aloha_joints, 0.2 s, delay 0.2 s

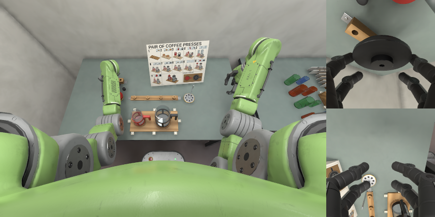R joints 24 -12 86 36 125 142 -79, 484 -378 259, 0 1 -100, -100 0 0, 37, tips 18 -26 146, 18 27 146, -18 27 146, -18 -27 146. L joints 9 18 12 70 135 84 104, 651 373 136, 40 41 -82, -71 70 0, 88, tips 18 54 147, 18 -50 146, -18 -40 146, -18 42 147. Torso joints 832. Base. Head 0 66. Camera 96 -7 856, 40 0 -92, 0 -100 0
[0.165, 0.307, 0.206, 1.217, 2.359, 1.460, 1.811, 0.70, 0.018, 0.054, 0.147, 0.018, -0.050, 0.146, -0.018, -0.040, 0.146, -0.018, 0.042, 0.147, 0.418, -0.202, 1.502, 0.620, 2.182, 2.476, -1.381, 0.29, 0.018, -0.026, 0.146, 0.018, 0.027, 0.146, -0.018, 0.027, 0.146, -0.018, -0.027, 0.146, 0.832, 0.000, 0.000, 0.000, 0.000, 1.152]

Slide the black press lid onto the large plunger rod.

[0.174, 0.304, 0.207, 1.220, 2.369, 1.456, 1.804, 0.58, 0.018, 0.049, 0.147, 0.018, -0.044, 0.146, -0.018, -0.040, 0.146, -0.018, 0.042, 0.147, 0.410, -0.219, 1.517, 0.628, 2.174, 2.482, -1.378, 0.29, 0.018, -0.027, 0.146, 0.018, 0.027, 0.146, -0.018, 0.027, 0.147, -0.018, -0.027, 0.146, 0.832, 0.012, -0.034, 0.000, 0.001, 1.150]
